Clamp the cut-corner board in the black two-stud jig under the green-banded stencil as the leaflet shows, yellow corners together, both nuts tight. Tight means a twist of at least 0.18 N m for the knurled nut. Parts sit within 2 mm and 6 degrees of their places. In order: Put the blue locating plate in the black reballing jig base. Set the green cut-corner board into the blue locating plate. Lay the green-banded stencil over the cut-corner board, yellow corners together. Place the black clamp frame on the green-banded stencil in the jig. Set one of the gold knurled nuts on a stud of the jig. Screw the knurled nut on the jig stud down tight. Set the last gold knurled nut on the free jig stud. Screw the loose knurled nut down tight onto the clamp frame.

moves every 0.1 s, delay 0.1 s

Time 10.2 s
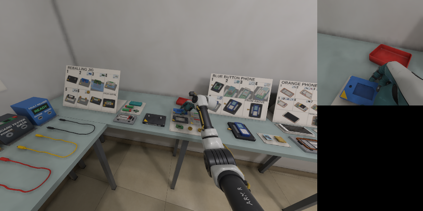C532 R547610411444582509515499599034t515513624i515580625m506544571r490541563l479539557e561595305

Rm500500497r500500497
Rm500500497r500500497l500500498
R499493498
R499485498m500500497r499501497l500501498
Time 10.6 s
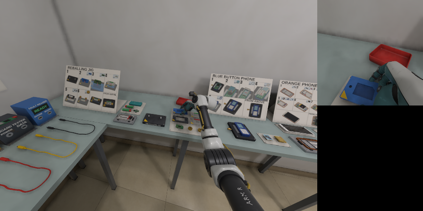C532 R547610411444582509515499599034t515513624i515580625m506544567r491540560l479539554e561595305

R495475496
R488469493
R476471486t502521497m500501498r500501499l500501499
R464479479
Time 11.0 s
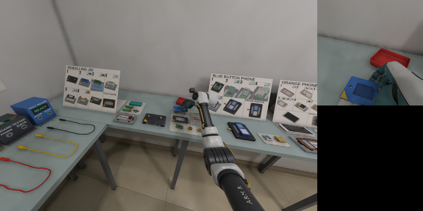C532 R546603410444582509515499599034t515513624i515580625m506544565r490541557l479540552e561594306

R455490474500501500500
R451496472r500501499l500501499
R450497472500501500500
R450498472499501500500
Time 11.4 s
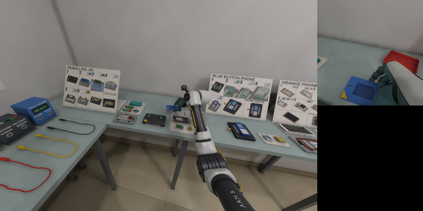C532 R530598401444582510516499599034t515513624i515580625m506545563r490542556l478541551e554601303

R452498473
R454499474
R460500477500500500500
R467502480
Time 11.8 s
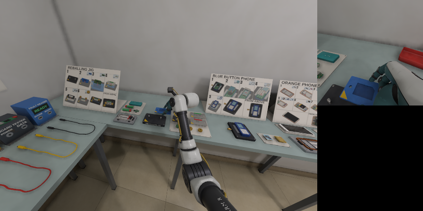C532 R510598390444582510517499598034t515513624i515580625m506545563r490542556l478542551e536610297

R475506485
R485510491
R493508496
hold
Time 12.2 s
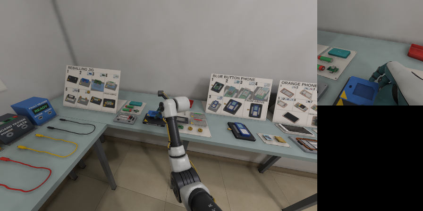C532 R502600386444582511518499598034t515513624i515580625m506545563r490542556l478542551e530612294

hold
hold
hold
R499498500500500501500
R499499501
